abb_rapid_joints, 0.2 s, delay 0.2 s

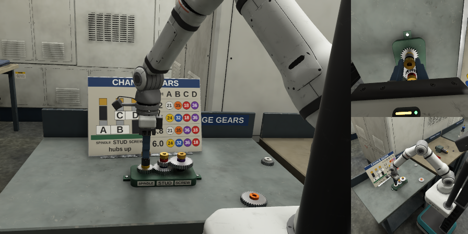R joints -34 38 102 0 40 -55, 510 303 952, 0 0 -100, 100 -3 0, 26. Torso joints 572. Base. Camera -316 355 1306, 95 -16 -28, -15 -99 6
MoveAbsJ [-33.8,37.9,102.1,0.4,40.1,-54.8], vmax, fine, tool0;
g_MoveTo 26.1;
Set_torso [571.8];
Set_base [0.0,0.0,0.0];

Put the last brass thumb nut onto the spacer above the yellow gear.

MoveAbsJ [-33.8,38.1,101.8,0.5,40.7,-1.2], vmax, fine, tool0;
g_MoveTo 16.9;
Set_base [0.1,0.0,0.0];
